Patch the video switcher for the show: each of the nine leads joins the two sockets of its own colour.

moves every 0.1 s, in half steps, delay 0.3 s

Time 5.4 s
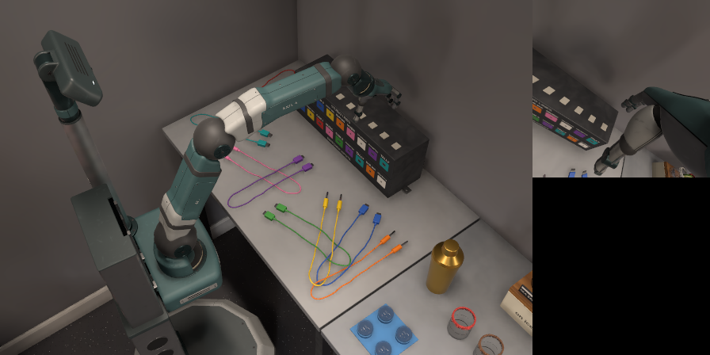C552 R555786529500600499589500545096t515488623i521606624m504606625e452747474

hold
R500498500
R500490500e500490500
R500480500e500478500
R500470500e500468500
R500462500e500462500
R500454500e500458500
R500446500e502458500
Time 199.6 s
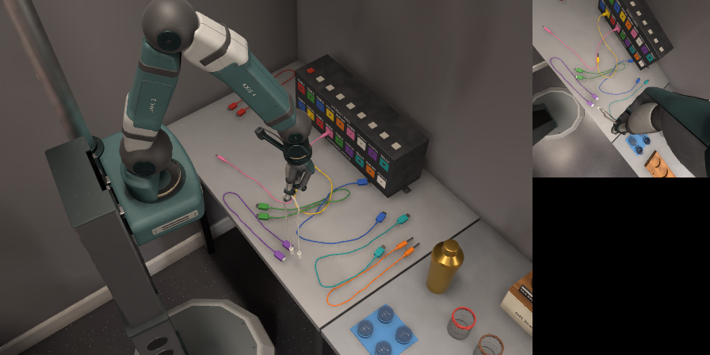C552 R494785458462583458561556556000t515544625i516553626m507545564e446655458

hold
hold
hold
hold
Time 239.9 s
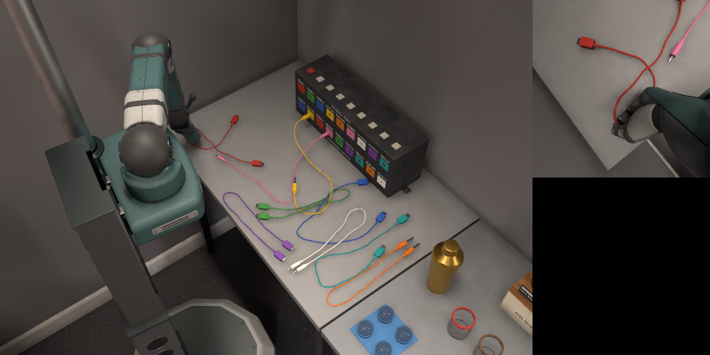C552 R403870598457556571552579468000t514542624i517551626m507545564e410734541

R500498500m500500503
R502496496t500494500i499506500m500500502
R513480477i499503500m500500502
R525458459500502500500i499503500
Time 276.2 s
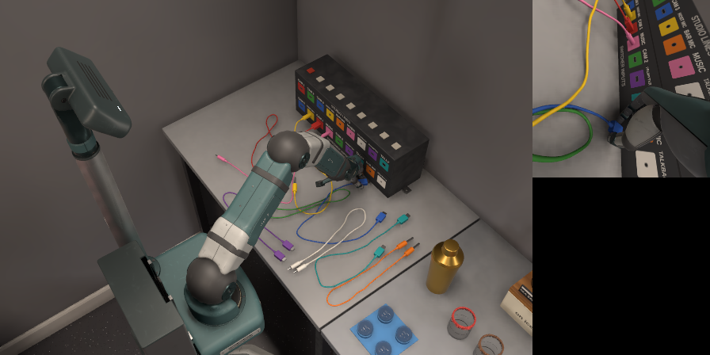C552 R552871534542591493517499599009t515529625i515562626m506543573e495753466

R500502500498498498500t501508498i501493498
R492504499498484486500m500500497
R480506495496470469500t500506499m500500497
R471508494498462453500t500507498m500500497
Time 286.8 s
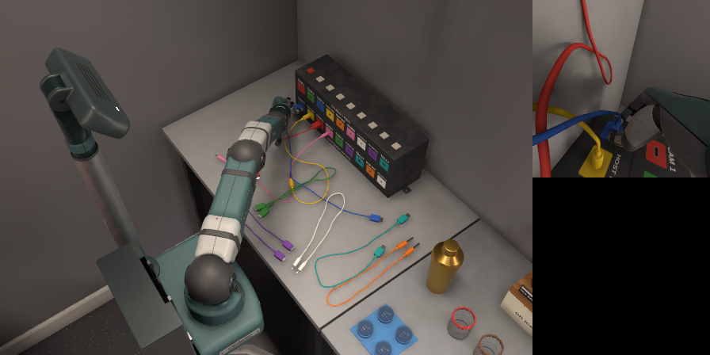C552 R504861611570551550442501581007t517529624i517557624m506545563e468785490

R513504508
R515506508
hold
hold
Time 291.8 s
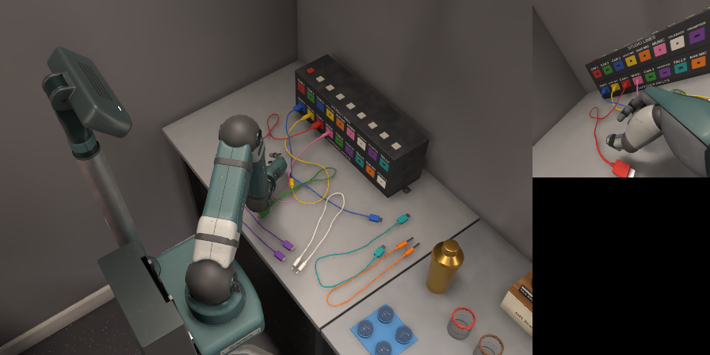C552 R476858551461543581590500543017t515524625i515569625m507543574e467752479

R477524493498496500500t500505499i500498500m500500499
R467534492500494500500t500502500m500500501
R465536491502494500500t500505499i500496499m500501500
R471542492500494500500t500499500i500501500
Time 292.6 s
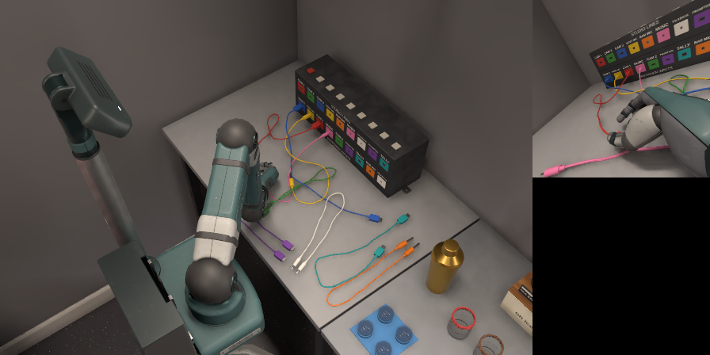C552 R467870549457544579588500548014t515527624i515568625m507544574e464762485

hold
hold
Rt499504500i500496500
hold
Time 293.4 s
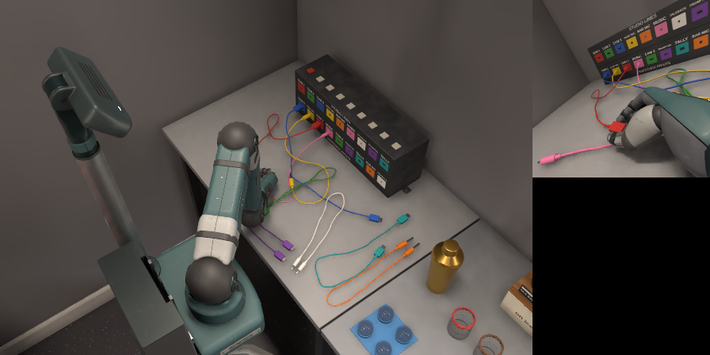C552 R467872547457544579588500548010t515529624i515564625m507544575e464764486

Rt500505499i501495499m500500498
Rt500507498i501494498m500500497
Rt500508498i501493498
Rm500500497
Rm500500497
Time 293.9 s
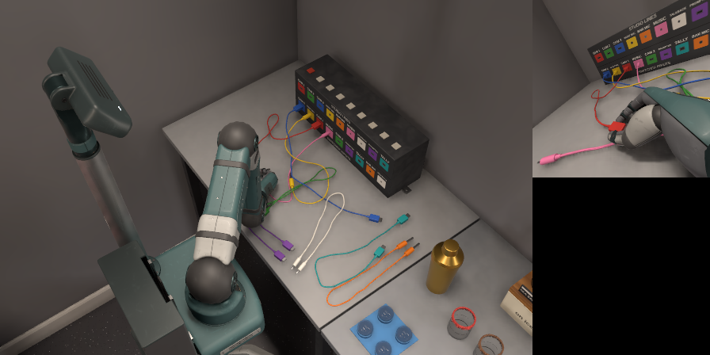C552 R467872547457544579588500548007t515531625i516563625m507544573e464764486

Rm500500497
Rm500500497
Rt501508498i501492498m500500497
Rt501514496i502486496m500500497
R502496500t501517495i502483495m500500497
R500478500i502483494m500500497
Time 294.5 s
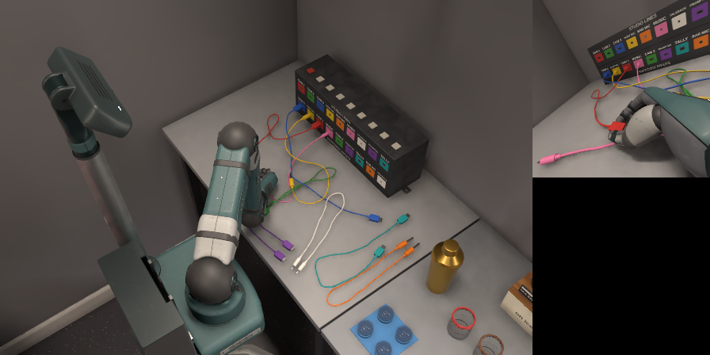C552 R467872547457544579588500548007t515531624i516563625m507544568e464764486

R505458495502502500500t502517494
R529454480504508501500m500501498
R557464463506514503500
R573494453508520503500
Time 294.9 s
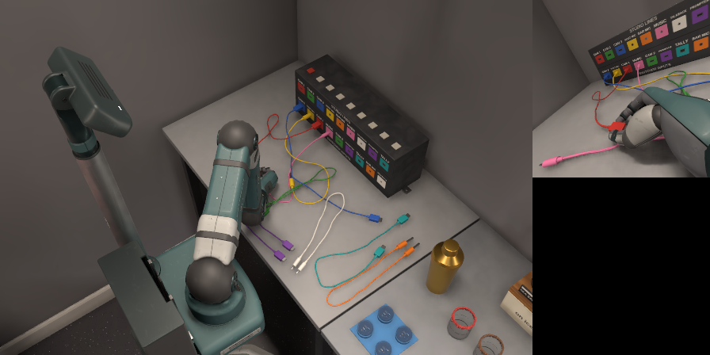C552 R468868547457544579588500547006t515532624i515562625m507544564e464760484

R573524453510520503500
R546544470
R520546488502506500500
R504530497
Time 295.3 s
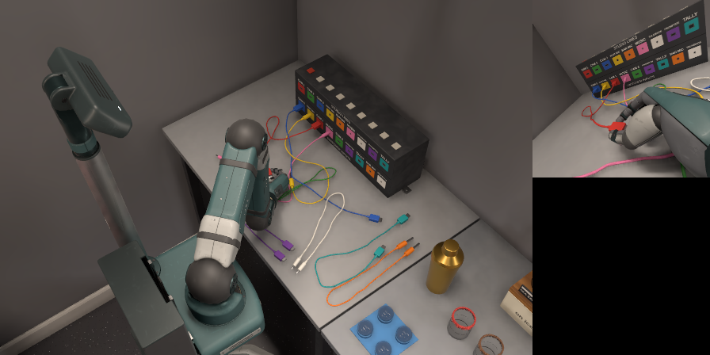C552 R480865539465540585593500538006t515532624i515562625m507545563e470758482

hold
hold
hold
Rt502515496i503485495
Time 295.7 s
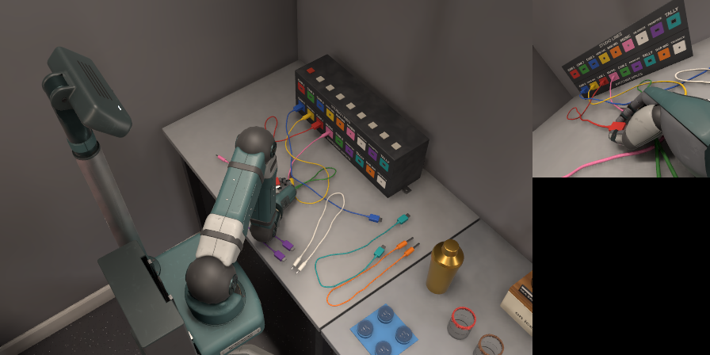C552 R484872537469538587594500534006t515532624i515562625m507545563e475767484

R500500500496500499500t501513497i502487496
R500498502481496493500t501511497i502489497
R499494504464490485500t501511497i501490497
R499492508450482477500t501510497
R499492508443474472500i501491497
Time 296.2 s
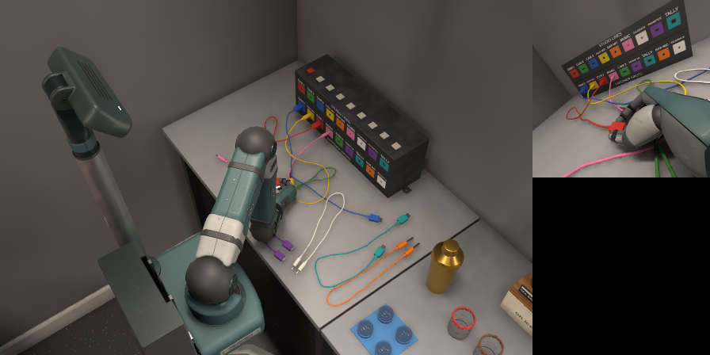C552 R484872536469540586594500534006t515532624i516562625m507545563e475764483

R499494510440464468500t500509498
R498496512440456464500i501491498
R496496512445444457500t498508498i501492498
R493498511450432451500t498508498
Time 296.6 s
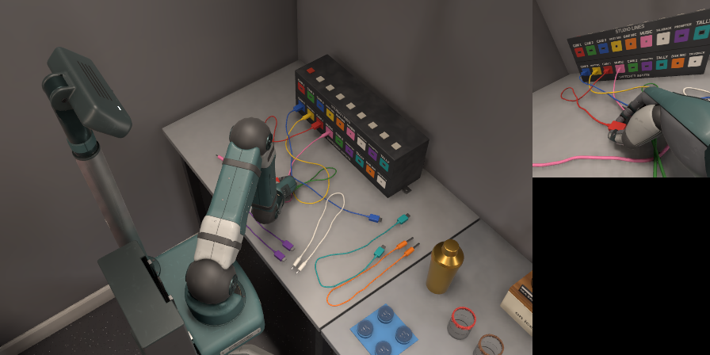C552 R484872537468569565589499546007t516532624i515562626m507545563e473751477

R491500509459420444500
R489502507468410439500
R488502502478408437500
R484504500488408434500t499507498m500500501
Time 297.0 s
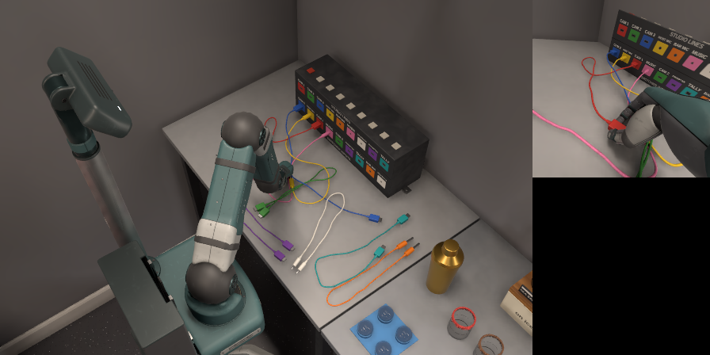C552 R484871538482597514557499582007t517532625i515563626m507545563e468741471

R484508496501414432500
R487510492511424431500
R491512491521436434500
R493512491526448439500
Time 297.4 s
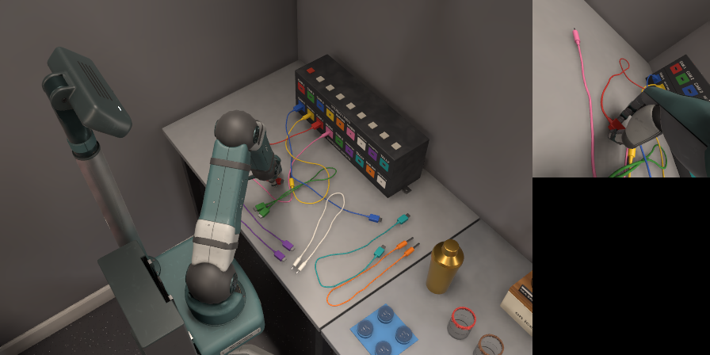C552 R483871538527596503492499600006t516532624i515563626m507545563e465740472

R493510491527462449500
R495508493523476461500
R497506496515488478500
hold
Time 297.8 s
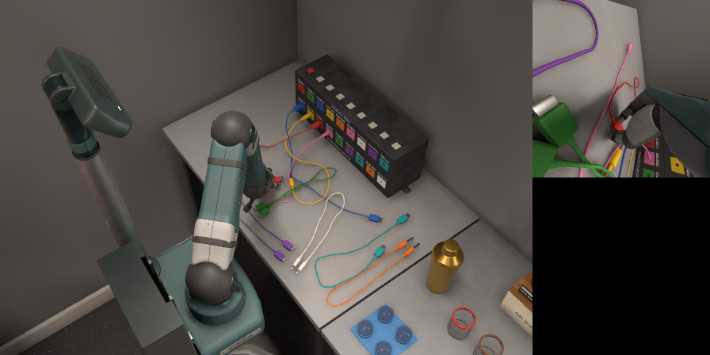C552 R482872538560572535450500586006t515532624i515563626m507545564e463746477

hold
hold
R500502498500500500500t502511497i502487496
R500498498t502517495i503482494
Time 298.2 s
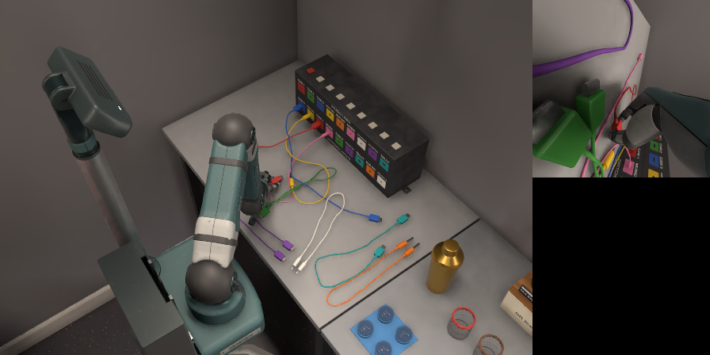C552 R482872537566560545443500582006t515532624i515563626m507545564e463750479

R500480498i503481494
R499460504m500500499
R502440533t502517494
R506430565
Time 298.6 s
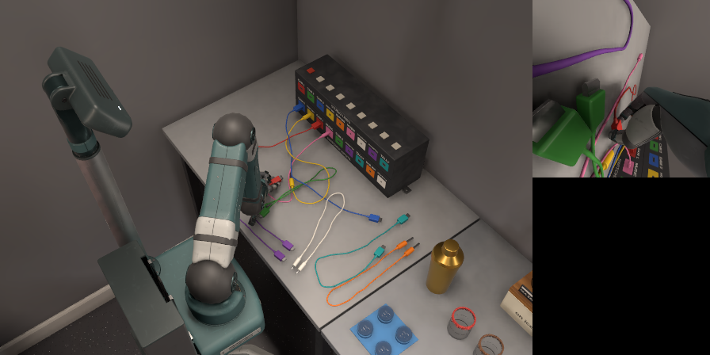C552 R482871537566560545443501582006t515533624i515562626m507545564e463748478

R507432590500498500500
R507438602
R506442608502498502500
R506446612502498502500
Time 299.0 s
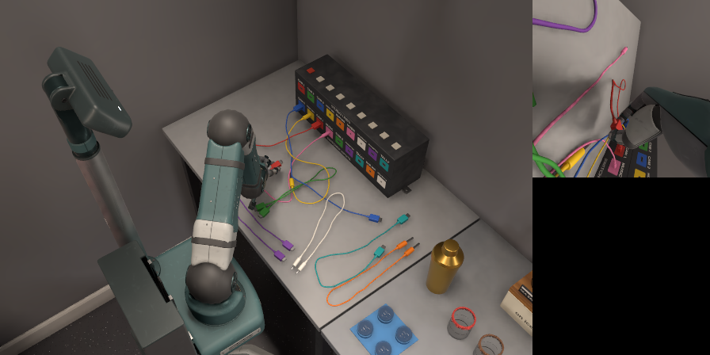C552 R483859547565560546442500582006t515533624i515562626m507545563e462741473

R506454612
R505458614500498500500
R505462614
R509466614502498500500
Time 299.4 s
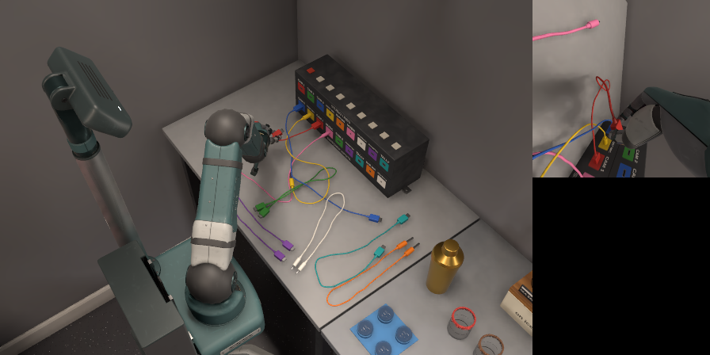C552 R484847570564561547441500581006t515533624i515562626m507545563e460740473

R529482603502502500500
R549500587502506500500
R553510559502506500500
R542512536502504500500
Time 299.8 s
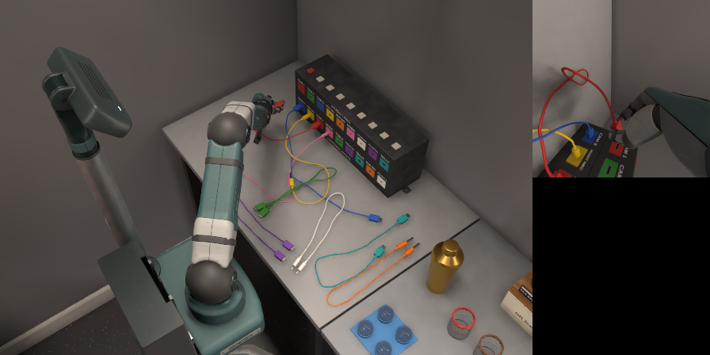C552 R488839597564561547441500581006t515533624i515562626m507545563e461752481

R522508515
R508504503
hold
Rt503517494
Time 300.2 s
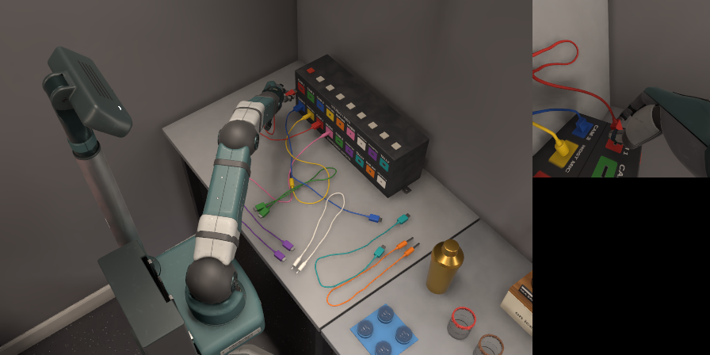C552 R497841606565561545444499583006t515533624i515562626m507545563e465763485

R500500500500500500500
hold
R499500504496502503500
R501502508491504511500
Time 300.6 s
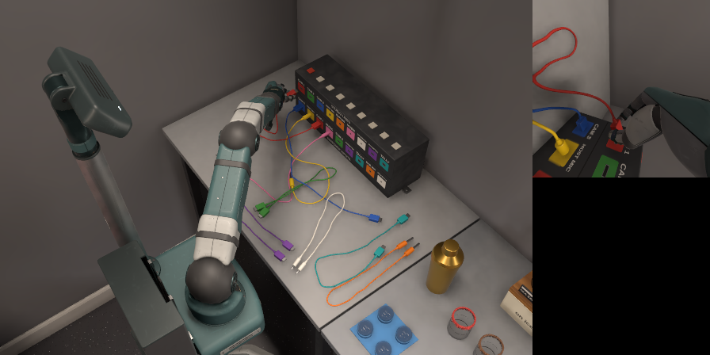C552 R497841606566561545444499583006t516533624i515562626m507545563e465763485

R501502510486506512500
R499502510486506512500
R499500508491504509500
hold
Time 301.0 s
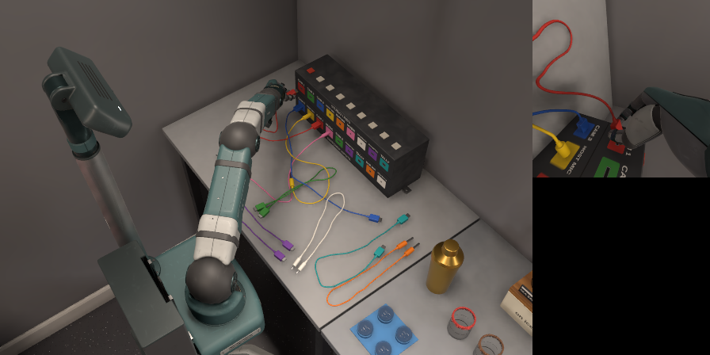C552 R497842607563567539446501584006t516532624i515562626m507545563e465766486

hold
hold
hold
R507500505502502500500
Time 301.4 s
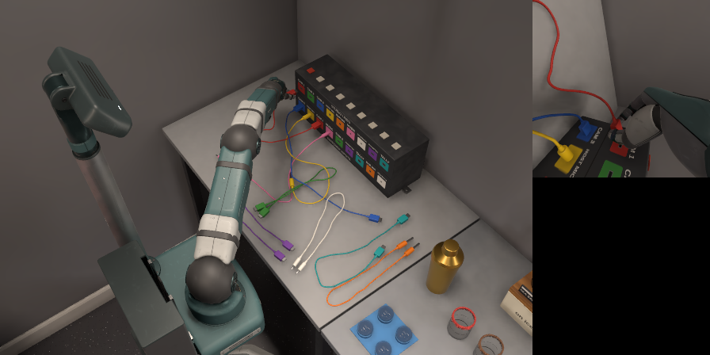C552 R497842608561571535448503585006t516532624i515562626m507545563e465768487

R513498510
R517500510500502500500
R515500510
R511500507500502500500
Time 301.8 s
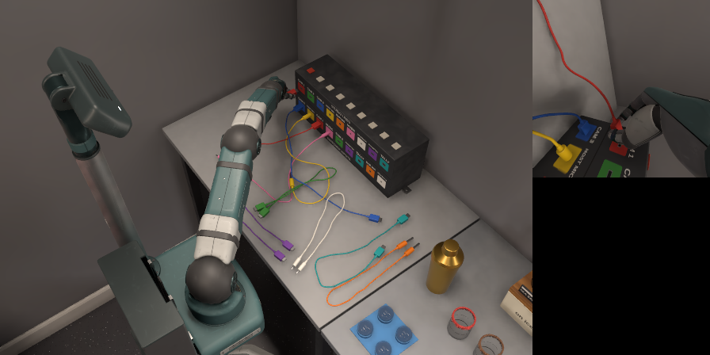C552 R498842609561571535448502586006t516532624i515562626m507545563e466770487

R507500505
R503498504
R501498504502498498500
R502500500508492487500
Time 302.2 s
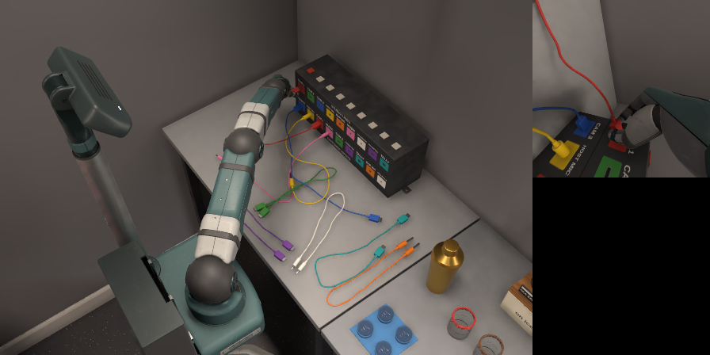C552 R501842611561571535449502586006t517532624i515562626m507545563e467773488

R503498494514486474500
R506496489516484468500
R506496489516484468500t498517495
R507496493511490479500
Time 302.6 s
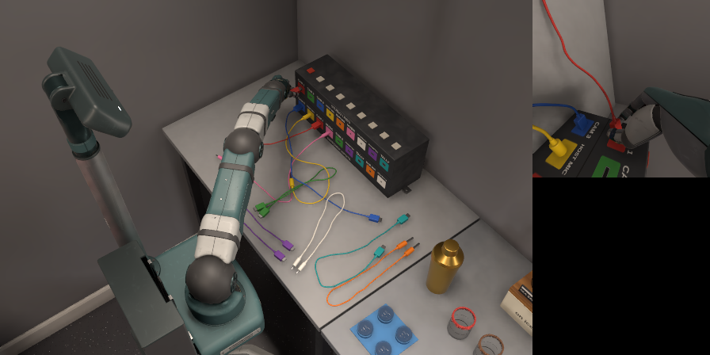C552 R501842611564566539446502584005t519533624i515562626m507545563e467773488

hold
hold
Rt497516494i503482493
hold
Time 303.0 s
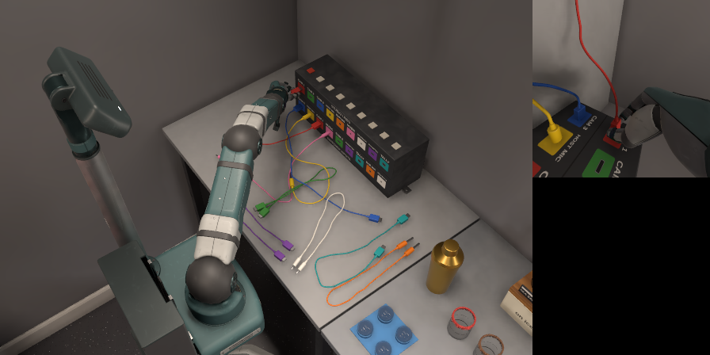C552 R502841610571549550440505580005t519533624i515562626m507545563e466768486

R502498500
hold
hold
R506498501500500498500t499519493i504481493
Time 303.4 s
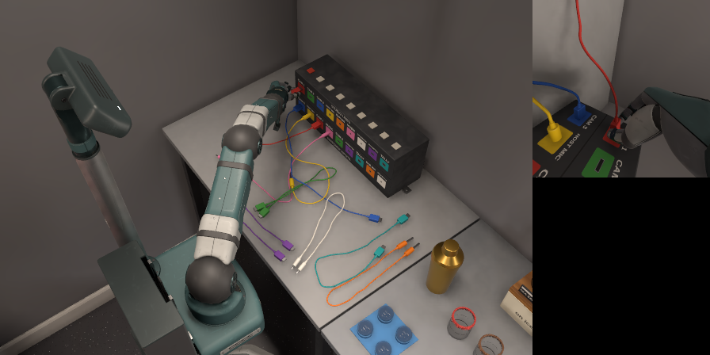C552 R502841610571549550440505580006t518532624i515561625m507545563e466767486

R514498502t499520493
R514498502502502500500
Ri501480492
R510498503
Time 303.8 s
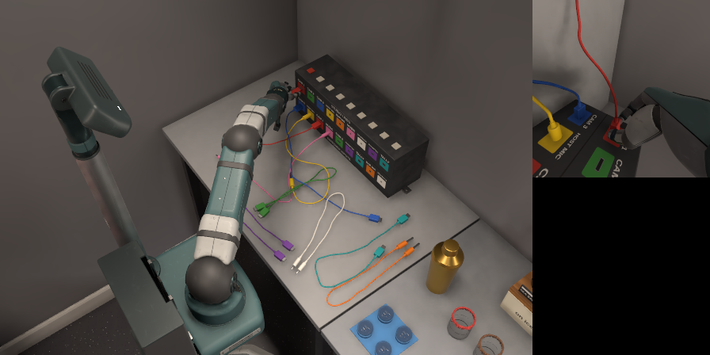C552 R502841610571549550440506579005t517532624i518561625m507545563e467768486

R512498504
hold
hold
R518496504t500523492i504477491
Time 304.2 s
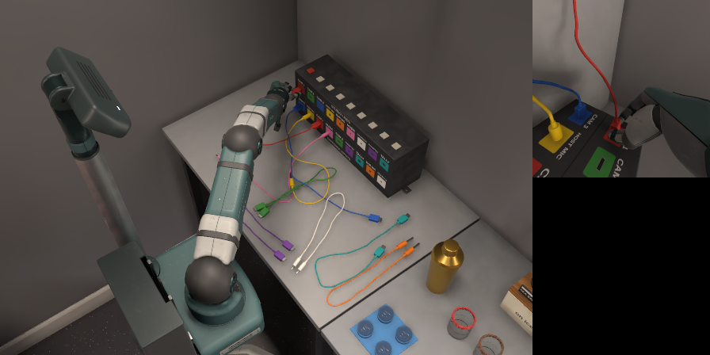C552 R502841610571549550440505580005t517532624i515561625m507545563e467768486

R521496507500502500500t501527490i505474489
R521496507t501528489
R520498505
Ri505473488
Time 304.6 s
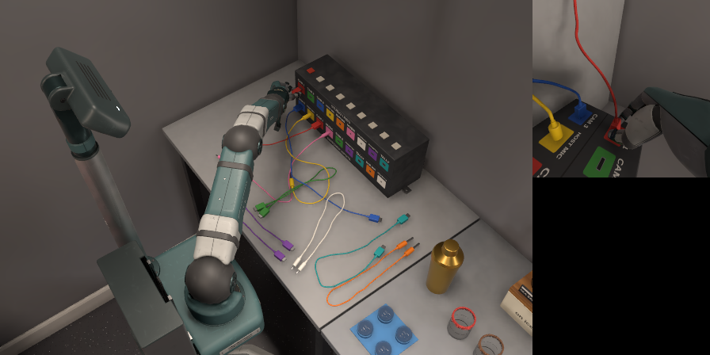C552 R503841610571549550440506580005t517533624i515561625m507545563e467768487

hold
Rt501530487i506470486
R524498505502502498500t501532485i505468484
R529498508t501533485i506467484
R529496508
hold
Rt500532485
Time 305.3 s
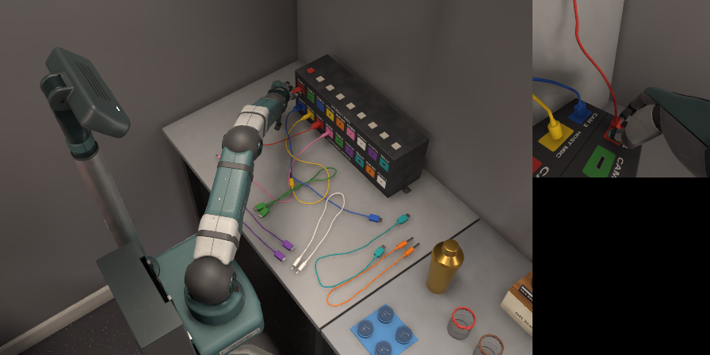C552 R503841610571549550440506580004t519534624i516562625m507545563e467769487

hold
hold
R531500508t500534482i507463480
R535500511502504500500t501537481i508460478
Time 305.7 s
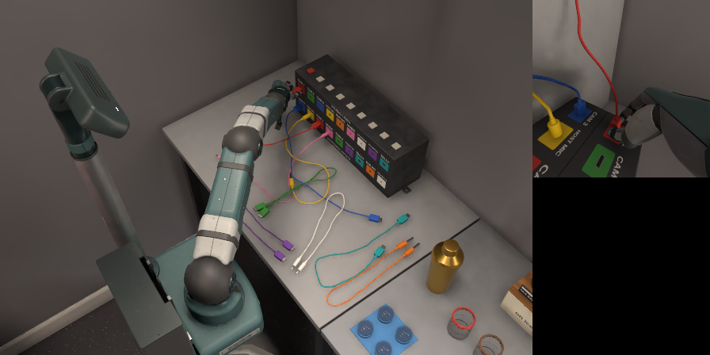C552 R504841610571549550440506580004t520535624i515563625m507545563e467769487

R535500511t500536480
R531502508i508458477
Rt500536481
Ri508458477
